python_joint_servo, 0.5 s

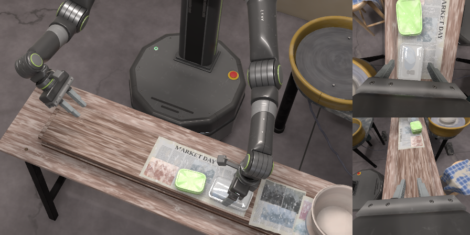R joints 41 16 69 62 -100 -73, 619 -142 175, 0 71 -71, 100 0 0, 31. L joints 53 30 33 38 -95 -104, 661 392 119, -1 -25 -97, -100 3 0, 90. Torso joints 580. Camera 1411 480 1679, -50 -18 -85, -39 92 3
right.servo_j([0.710, 0.279, 1.210, 1.087, -1.749, -1.274])
right.gripper.move(0.031)
left.servo_j([0.933, 0.524, 0.585, 0.655, -1.653, -1.814])
left.gripper.move(0.090)
torso.move(0.580)

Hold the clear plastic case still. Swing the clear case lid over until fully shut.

left.servo_j([0.942, 0.562, 0.733, 0.689, -1.798, -1.739])
